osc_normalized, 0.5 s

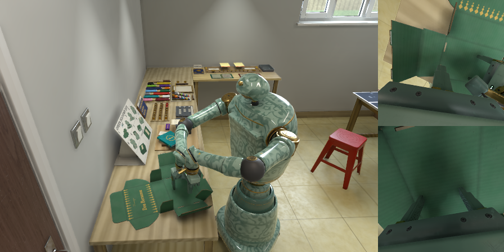R 503 -8 15, 0 -1 -100, 100 -1 0, 85. L 516 130 103, 6 0 -100, -4 -100 0, 0. Base. Camera 862 958 990, -33 -80 -50, -92 38 0

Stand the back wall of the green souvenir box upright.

[0.000, 0.000, 0.000, 0.000, 0.000, 0.000, -0.55, 0.769, -0.020, 0.064, -0.012, -0.286, 0.002, 0.99, 0.000, 0.000, 0.000]
